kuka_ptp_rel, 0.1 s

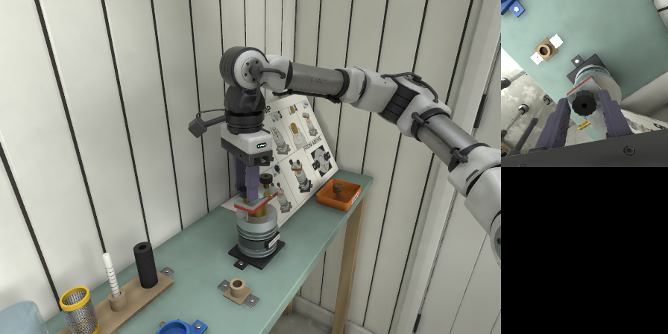R joints 39 106 -72 108 -70 101 -5, 662 134 172, 1 0 -100, 98 -21 1, 38. Torso joints 525. Camera 276 469 445, 68 -61 -41, -67 -74 -2

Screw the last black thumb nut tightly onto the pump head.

PTP_REL {A1 0.07, A2 0.96, A3 -0.84, A4 -0.09, A5 0.62, A6 -0.66, A7 -11.88}
SET_torso({t1 1.3})
